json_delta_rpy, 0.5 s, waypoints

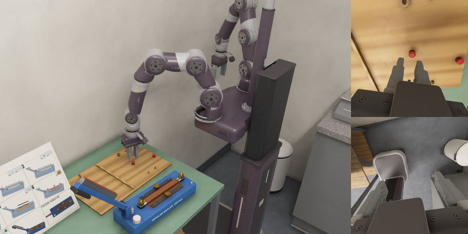R 305 -279 252, 0 0 -100, 0 -100 0, 94. L 305 417 65, -1 0 -100, -33 -95 0, 24. Base. Camera -689 1410 1127, 52 -68 -51, -78 -63 5

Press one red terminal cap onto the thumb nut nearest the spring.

{"right": {"position": {"x": -0.7, "y": 0.6, "z": 0.4}, "rotation": {"roll": 0.1, "pitch": 0.0, "yaw": 0.0}}, "left": {"position": {"x": 5.0, "y": -6.2, "z": -6.0}, "rotation": {"roll": -0.6, "pitch": -0.4, "yaw": 0.1}}}
